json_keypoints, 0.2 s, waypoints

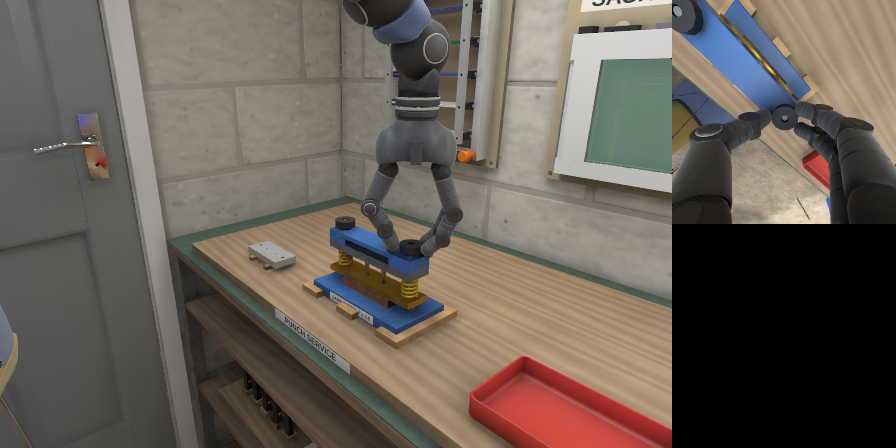R 748 -1 923, -1 0 -100, 90 -44 -1, 30, tips 0 -28 177, 15 24 178, -15 25 178. Camera 450 -556 1170, 29 90 -34, 95 -32 -2
{"arm": {"points": [748.9, -0.6, 1043.4, 725.4, 10.5, 923.6, 770.4, -11.5, 923.2], "thumb": [0.0, -28.2, 176.6], "index": [15.2, 24.0, 178.0], "middle": [-15.2, 24.8, 177.9]}}

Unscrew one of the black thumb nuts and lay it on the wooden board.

{"arm": {"points": [749.4, -0.9, 1043.0, 727.8, 18.4, 923.3, 768.9, -19.3, 922.8], "thumb": [0.0, -30.8, 176.6], "index": [15.2, 27.2, 178.0], "middle": [-15.2, 28.0, 177.9]}}
